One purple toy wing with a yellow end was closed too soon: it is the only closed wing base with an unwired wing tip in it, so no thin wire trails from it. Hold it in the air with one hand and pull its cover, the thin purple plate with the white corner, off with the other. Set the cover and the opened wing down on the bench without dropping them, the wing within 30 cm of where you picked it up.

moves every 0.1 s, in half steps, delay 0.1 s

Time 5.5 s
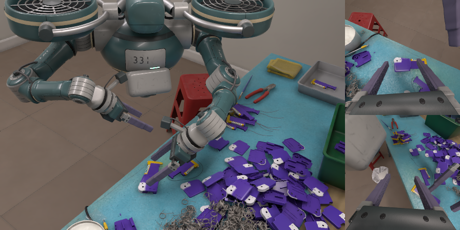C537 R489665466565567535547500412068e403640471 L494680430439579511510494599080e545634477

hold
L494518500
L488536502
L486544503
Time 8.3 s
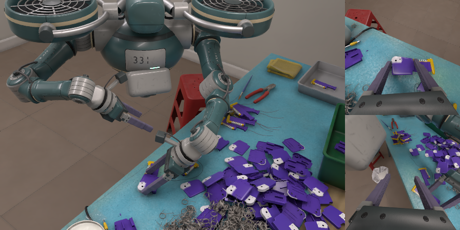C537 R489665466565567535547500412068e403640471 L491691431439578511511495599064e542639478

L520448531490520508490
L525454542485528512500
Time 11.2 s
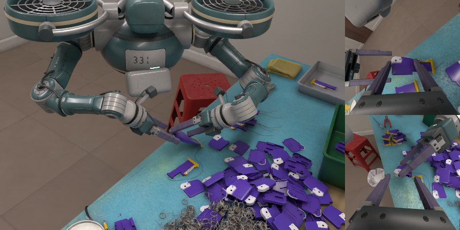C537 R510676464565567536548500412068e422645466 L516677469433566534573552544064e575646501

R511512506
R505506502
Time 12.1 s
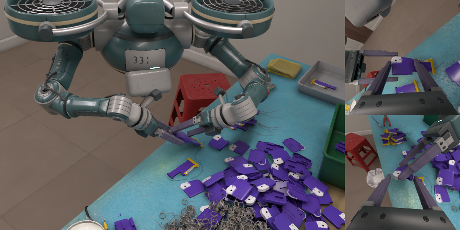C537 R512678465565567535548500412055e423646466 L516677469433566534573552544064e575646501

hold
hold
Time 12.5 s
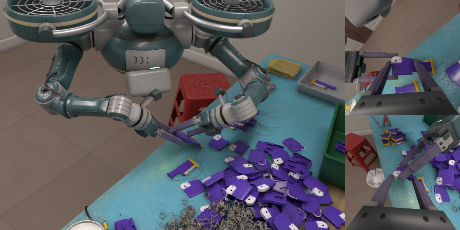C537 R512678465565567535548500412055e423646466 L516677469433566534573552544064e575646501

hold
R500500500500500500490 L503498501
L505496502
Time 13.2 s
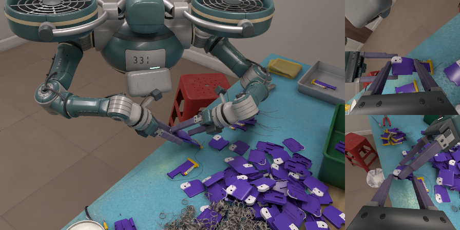C537 R512678465565567535548500412054e423646466 L517676470433566534573552544064e576645501

L511490506
L511488506
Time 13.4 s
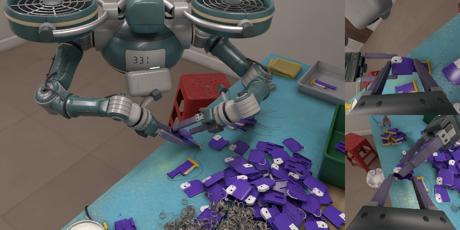C537 R512678465565567535548500412054e423646466 L518675471433566534573552544064e577645502

L511488506
L511488506
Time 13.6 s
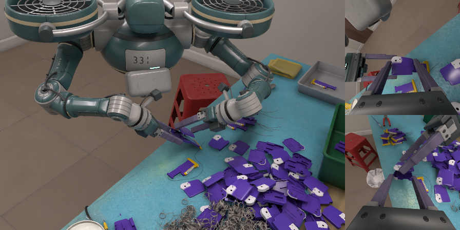C537 R512678465565567535548500412054e423646466 L519674471433566534573552544064e578644503

L508492505
hold
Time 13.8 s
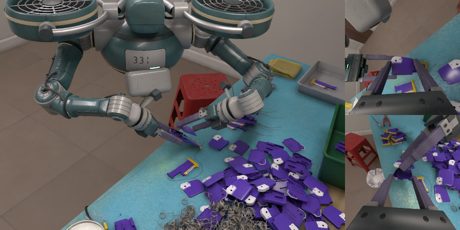C537 R512678465565567535548500412054e423646466 L520673472433566534573552544064e578644503

hold
hold
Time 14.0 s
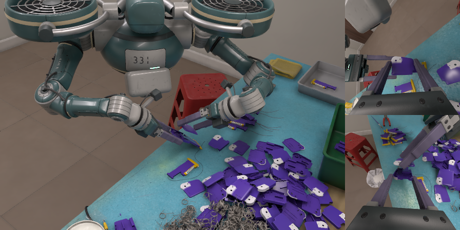C537 R512678465565567535548500412054e423646466 L520672472433566534573552544064e578643503

R497506499503500497500 L514494520504502494500
R497514497505500492500 L531488542508506486500
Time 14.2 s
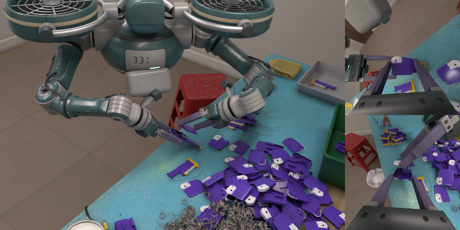C537 R512678465566566536548500412054e423647466 L521672473433566535574551544064e579643504

R495522498508500486500 L544492560511510479500
R495528498509500484500 L544504565513512473500e522472519
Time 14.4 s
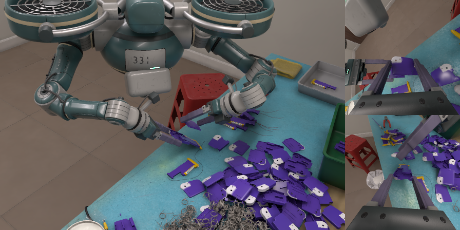C537 R512680465568562538548501412054e421649468 L526671479439569539578544543064e581641507

R494530496508500482500 L539516562516514470500e515476511
R494530496510500481500 L533524554516514470500e508484503
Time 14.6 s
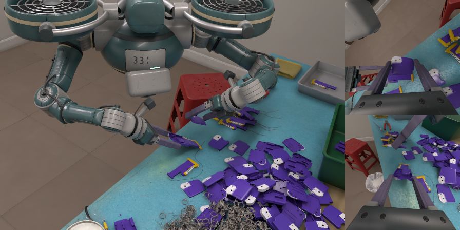C537 R511683465572557540548500412054e420652470 L530672485449573545584534542064e583638508

R495530498508500482500 L529532547516514470500e504488499
R495528498509500484500 L525536542515514471500e500492494
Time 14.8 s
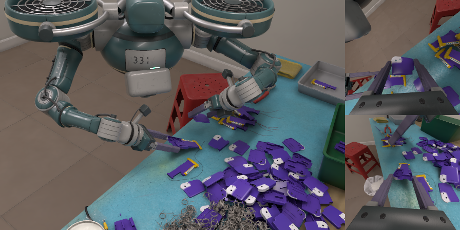C537 R510686464576551541548500412054e420656472 L533676490459575551589522539064e584637508

R497524499508500486500 L521540537512512476500e497494493
R497520497506502489500 L518544532511510479500e497496493
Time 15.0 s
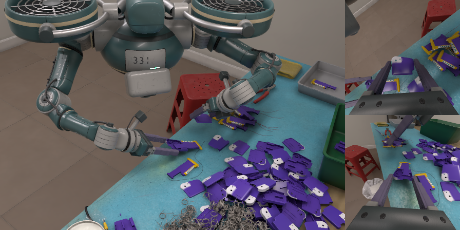C537 R510689464578545543548500412054e420658474 L535679494468576557592512536064e583637507

R497518499505502490500 L516548524508508482500e497498493
R497514499503500492500 L511548517506506487500
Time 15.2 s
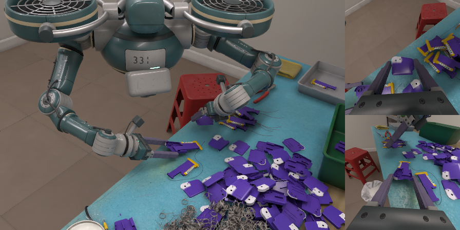C537 R510691464580542543547500412054e420660475 L536684497474576560594505534064e583636507

R500510500502500495500 L507544512503504492500
R500508500503500497500 L503538507502502495500
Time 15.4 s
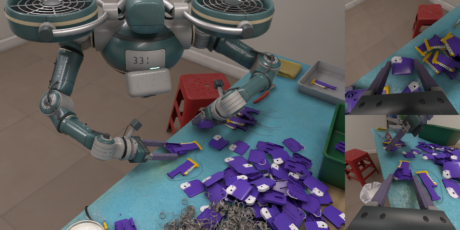C537 R510692464581540544548500412054e421660476 L537689498478575562595501532064e583638506

L501528502
L500520500
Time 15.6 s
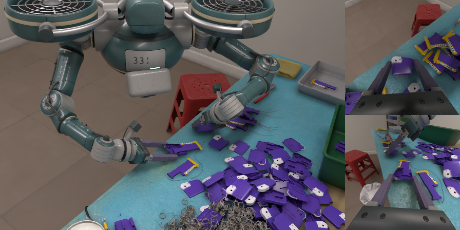C537 R510692464581538544548500412054e421661476 L537692499479575562595500532064e582639506

hold
hold
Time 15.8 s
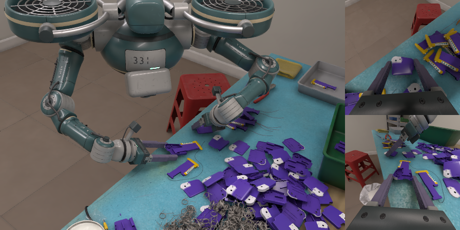C537 R510692464581538544548500412054e421661476 L537693499479575562595500532064e582640506

L500500500
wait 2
R500500500500500500511 L500500500500500500510
L500500500500500500509
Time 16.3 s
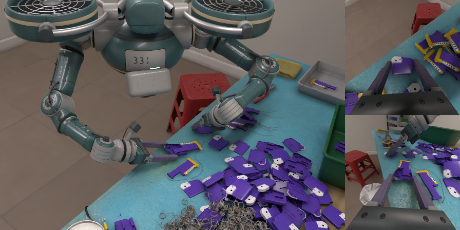C537 R510692464581538544548500412054e421661476 L537693499479575562595500532064e582640506

hold
hold
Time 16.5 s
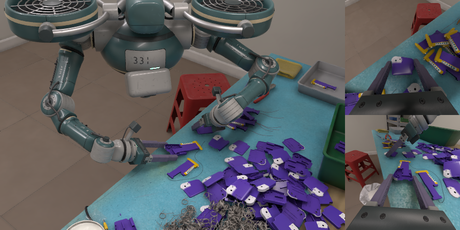C537 R510692464581538544548500412065e421661476 L537693499479576562595500532068e582640506

hold
hold
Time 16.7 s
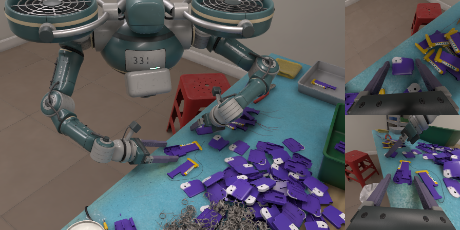C537 R510692464581538544548500412065e421661476 L537693499479575562595500532073e582640506

R497492497 L499488498
R489474494 L502468495
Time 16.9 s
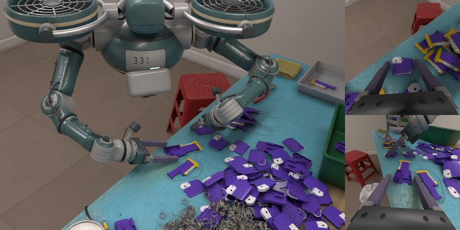C537 R509692464581538544548500412065e421661476 L537693499479575562595500532073e582639506

R479452489 L504444488e505468492
R470436484 L507424478e504450483
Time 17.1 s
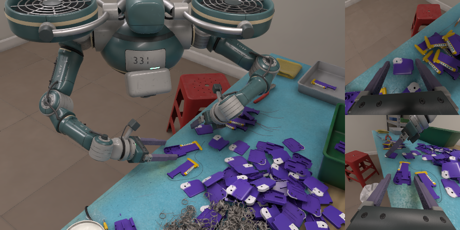C537 R508688463581538544547500412065e419659475 L538688498479576562595500532073e582637506

R468434482 L508418476e504440481
R472442483 L508426476e499446481
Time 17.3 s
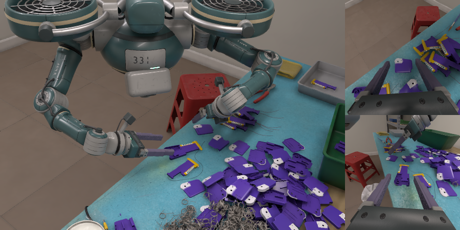C537 R504681461581539544547500412065e416656474 L538679495479576562595500532073e583631504

R478452487 L507442480e495456482
R484466491 L505460485e496472489
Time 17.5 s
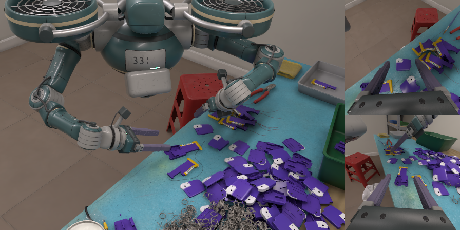C537 R502676460581539544547500412065e414654473 L539673493479576562595500532073e583626502

R490480495 L503478492e498482494
hold
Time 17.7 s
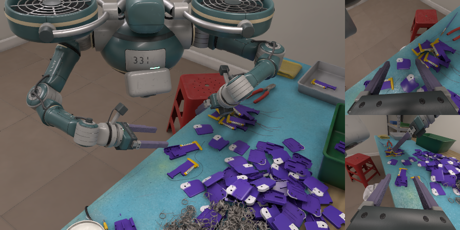C537 R501673459581538544547500412065e413653473 L540670492479576562595500532073e582624501

L500498500
hold
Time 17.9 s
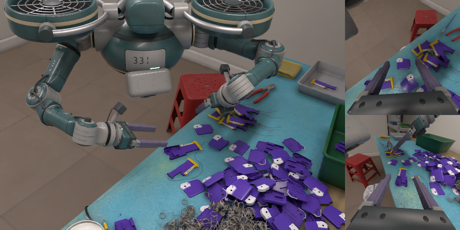C537 R500673459581538544547500412065e413653473 L540670492479575562595500532073e582624501

R500500500
hold
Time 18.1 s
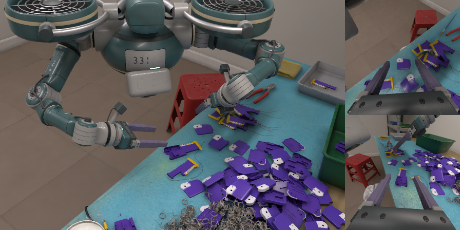C537 R500673459581538544547500412065e413653473 L540670492479575562595500532073e582624501

hold
hold
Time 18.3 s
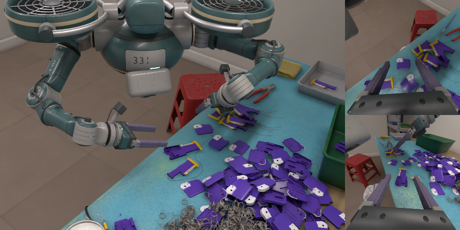C537 R500673459581538544548500412065e413653473 L540670492479575562595500532073e582624501

hold
hold
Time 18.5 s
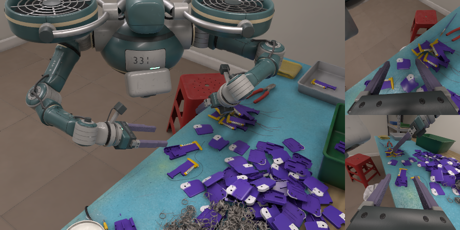C537 R500673459581538544548500412065e413653473 L540670492479575562595500532073e582624501

done
